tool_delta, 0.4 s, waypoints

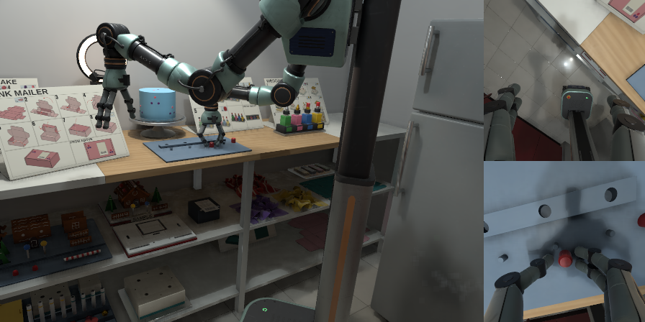R -109 439 1519, 3 100 2, 92 -4 38, 31, tips 0 -25 145, 12 24 146, -12 24 147. L -357 246 1058, 0 100 0, 29 0 96, 126, tips 0 75 145, 12 -74 147, -12 -74 147. Base. Camera 466, 2 32 95, 100 -6 0

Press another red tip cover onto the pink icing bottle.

R500500500500500499486t500507500i500493500m500491500 L500500500 B500500500
